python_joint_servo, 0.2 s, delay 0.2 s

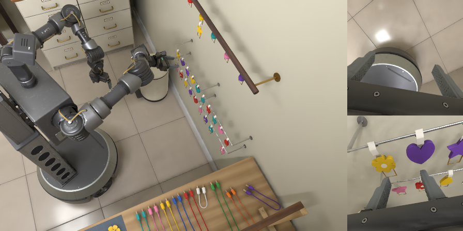R joints 97 4 -125 70 -61 -43 1, 775 -178 770, 81 -34 -47, -38 -92 0, 57. L joints 92 12 -130 111 -52 -11 -152, 420 131 577, 0 0 -100, 39 -92 0, 110. Torso joints 528. Base. Camera -29 -882 2085, 36 30 -88, 70 -71 4
right.servo_j([1.699, 0.063, -2.180, 1.214, -1.065, -0.759, 0.025])
right.gripper.move(0.057)
left.servo_j([1.607, 0.202, -2.261, 1.932, -0.910, -0.190, -2.660])
left.gripper.move(0.110)
torso.move(0.528)
base.move(0.000, 0.000, 0.000)

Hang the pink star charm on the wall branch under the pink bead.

right.servo_j([1.530, -0.027, -2.197, 0.967, -0.906, -0.775, -0.119])
left.servo_j([1.608, 0.203, -2.260, 1.934, -0.911, -0.190, -2.659])
